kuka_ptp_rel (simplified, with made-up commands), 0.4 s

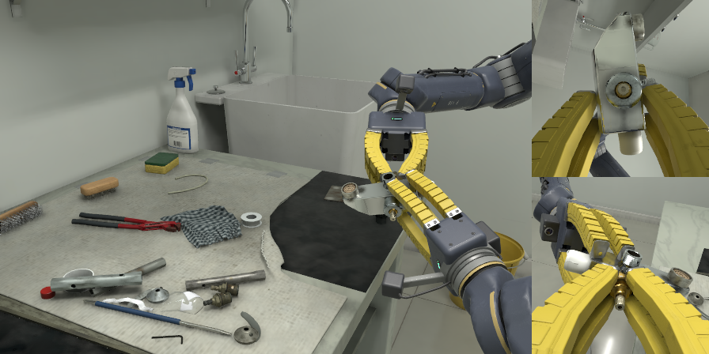R joints 41 44 -64 115 124 -55 137, 416 -18 220, -19 91 -38, 98 18 -5, 5. L joints -2 33 -51 123 65 13 61, 395 -2 213, 64 -74 21, 20 42 88, 38. Camera 311 674 493, 39 -85 -36, -91 -42 1

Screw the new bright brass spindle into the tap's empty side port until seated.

R: PTP_REL {A1 1.91, A2 0.40, A3 -2.62, A4 -0.15, A5 0.97, A6 1.78, A7 9.83}
R: GRIP(21.1)
L: GRIP(28.0)
